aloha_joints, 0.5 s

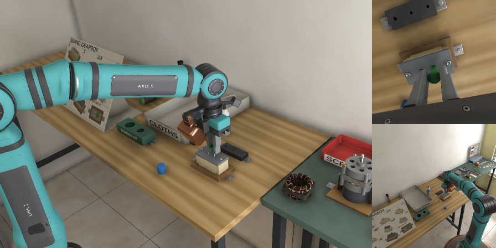R joints 21 -6 112 0 74 165, 548 -185 90, 1 0 -100, -10 -99 0, 20. Camera -139 -850 762, 57 64 -52, 71 -70 -9
[0.364, -0.110, 1.950, 0.004, 1.295, 2.877, 0.18]

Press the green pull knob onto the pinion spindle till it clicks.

[0.362, -0.102, 1.977, 0.004, 1.268, 2.880, 0.00]
